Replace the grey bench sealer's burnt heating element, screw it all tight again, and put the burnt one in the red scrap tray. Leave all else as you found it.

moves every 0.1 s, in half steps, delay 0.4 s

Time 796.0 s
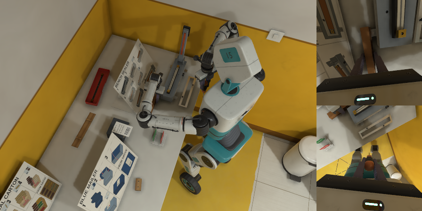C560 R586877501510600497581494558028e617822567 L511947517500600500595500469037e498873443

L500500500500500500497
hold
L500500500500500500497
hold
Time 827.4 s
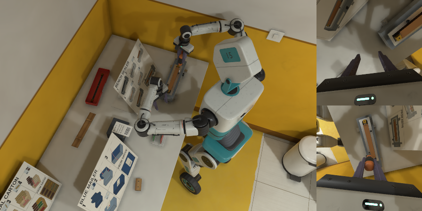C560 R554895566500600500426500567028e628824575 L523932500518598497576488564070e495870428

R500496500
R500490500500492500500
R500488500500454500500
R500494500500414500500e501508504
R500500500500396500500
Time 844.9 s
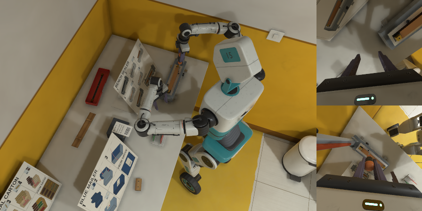C560 R552888563500600500532500405028e624833577 L523932500518598497576488564070e495870428

R474500469499394502500e472504483
R474500469498394499500e471506480
R475500467500392500500e467506479
R473500466499392502500e471506480
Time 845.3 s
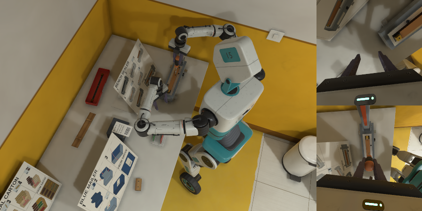C560 R547889557501600500586499449028e617835574 L523932500518598497576488564070e495870428

R474500469499392502500e469504478
R474500469500394500500e472506476
R476500469500400500500e474506477
R485500481500438500500
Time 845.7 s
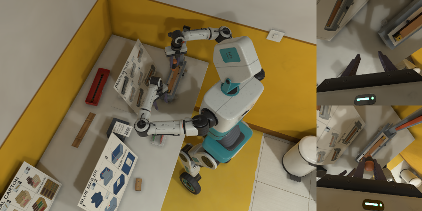C560 R541889548501600500593499538028e611836569 L523932500518598497576488564070e495870428

R496500494499478502500
hold
hold
R500510500
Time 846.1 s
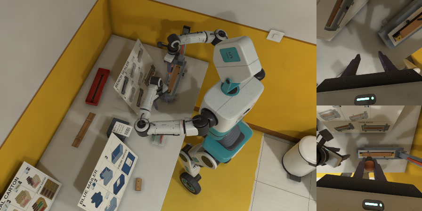C560 R535889542501600500538500593028e604838564 L523932500518598497576488564070e495870428

R500520500
R500520500
R500514500
R500508500
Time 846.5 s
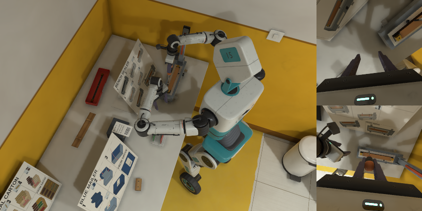C560 R534889541500600500528500596028e604838564 L523932500518598497576488564070e495870428

hold
hold
hold
R500502500
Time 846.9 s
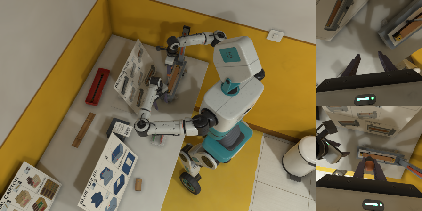C560 R534892541500600500529500596028e604840565 L523932500518598497576488564070e495870428

R502504501
R502506501
R500508500501508498500
R500508500501546498500
R502504501500580500500e502494501
R502502501500560500500
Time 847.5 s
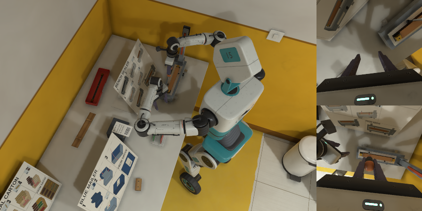C560 R534893541500600500529500596028e604841565 L523932500518598497576488564070e495870428

R500502500501522498500
hold
hold
R502502501500544500500
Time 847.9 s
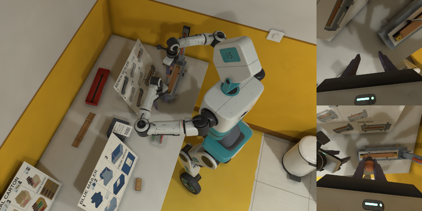C560 R534894541500600500557500582028e605840565 L523932500518598497576488564070e495870428

R502502501500588500500
R500502500500604500500e499490497
R500502500501606498500
R500502500501606498500
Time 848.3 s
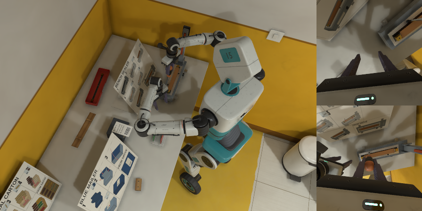C560 R534894541500600500565500576028e604840565 L523932500518598497576488564070e495870428

R502502501500604500500
R502502501500606500500e502492501
R500502500500606500500
R500502500501606498500e499488496
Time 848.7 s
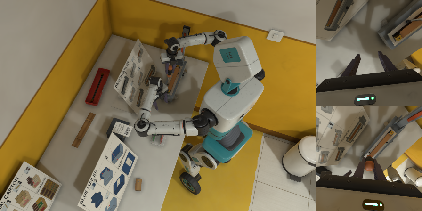C560 R534894541500600500597500523028e605839565 L523932500518598497576488564070e495870428

R500502500501606498500
R500502500500604500500
R500502500500604500500e501488496
R500502500500606500500
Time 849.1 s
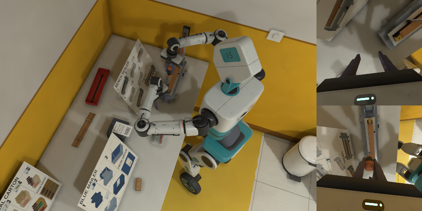C560 R535894541500600500584500446028e605838565 L523932500518598497576488564070e495870428

R500502500501606498500
R500502500500606500500e501490498
R500502500500606500500
R500502500500606500500e501486496
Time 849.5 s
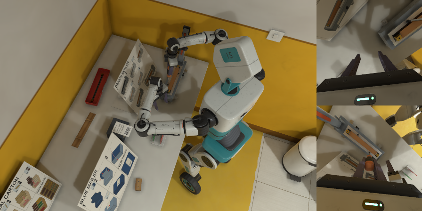C560 R535895541500600500510500400028e606835564 L523932500518598497576488564070e495870428

R500502500500604500500
R500502500500604500500
R500502500500606500500e500486494
R500502500501606498500
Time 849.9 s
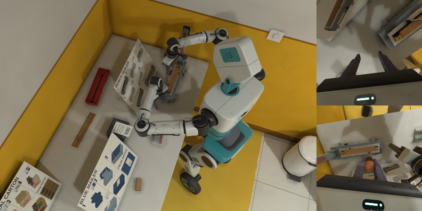C560 R534895541500600500435500424028e606833564 L523932500518598497576488564070e495870428

R500502500501606498500e501484492
R500502500500606500500
R502502501500598500500
R500502500500560500500
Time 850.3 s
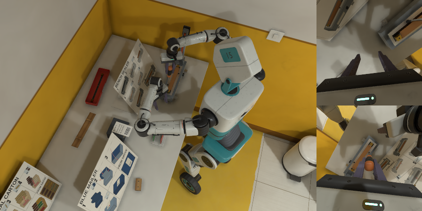C560 R534895541500600500400500494028e606830563 L523932500518598497576488564070e495870428

hold
R500502500
R500502500500500500500
hold
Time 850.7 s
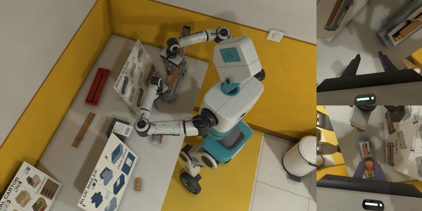C560 R534895541500600500420500560028e607827562 L523932500518598497576488564070e495870428

hold
R500496500
R500490500500492500500
R500490500499454497500e497498495
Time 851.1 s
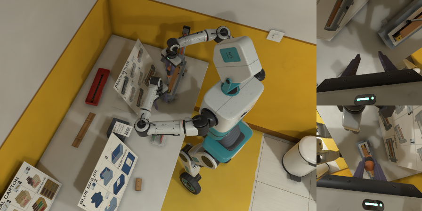C560 R534895541500600500432499573028e607827562 L523932500518598497576488564070e495870428

R500494500500414500500e497506501
R500498500500396500500
R500500500500394500500
R500500500500396500500e497510503
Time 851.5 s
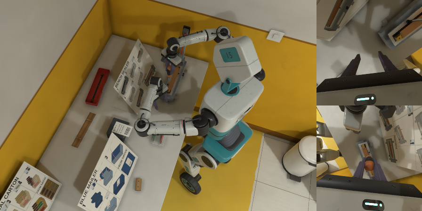C560 R534894541500600500427500568028e607827562 L523932500518598497576488564070e495870428

R500500500500396500500
R501498498500394500500
R500500500500394500500e497508501
R500500500501394498500
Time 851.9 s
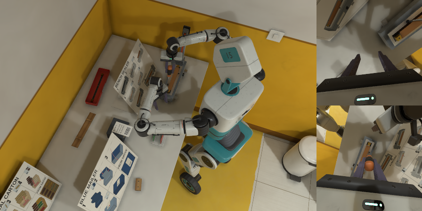C560 R534893541500600500400500498028e606830563 L523932500518598497576488564070e495870428

R500500500500394500500
R500500500500394500500
R502500501500394500500e497506501
R500500500500394500500
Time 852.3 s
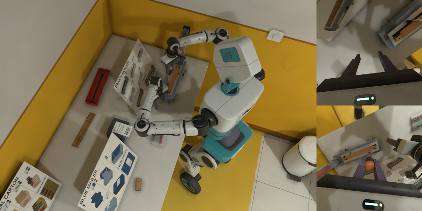C560 R534893541500600500432500427028e606832563 L523932500518598497576488564070e495870428

R500498500500394500500
R500500500500394500500
R500500500500392500500e501508503
R500500500500392500500
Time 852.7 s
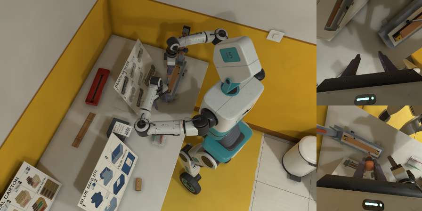C560 R535893541500600500506500400028e605834564 L523932500518598497576488564070e495870428

R500498500502394501500
R500500500500394500500e500502500
R500500500500394500500
R500500500500394500500
